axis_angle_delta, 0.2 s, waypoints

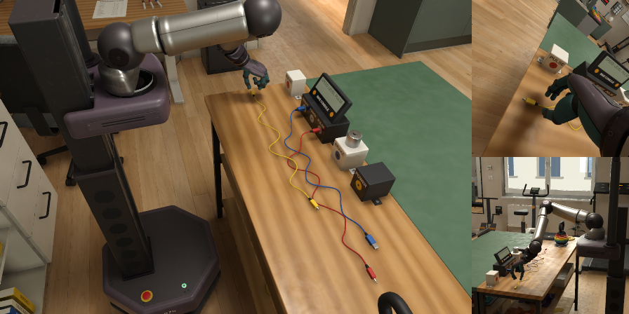R 503 227 64, 0 7 -100, 99 -14 -1, 25, tips 14 27 124, 24 67 125, 6 67 126, -10 40 66, -22 39 60. Base. Camera 103 -832 816, 21 67 -71, 96 -29 1

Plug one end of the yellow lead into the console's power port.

position: 0.1 0.3 -0.4; rotation: -0.03 0.02 1.00 1.3; gripper: 2.5; thumb: 0.0 0.0 0.0; index: 0.0 0.0 0.0; middle: 0.0 0.0 0.0; ring: 0.0 0.0 0.0; little: 0.0 0.0 0.0
base: 0.0 0.0 0.0
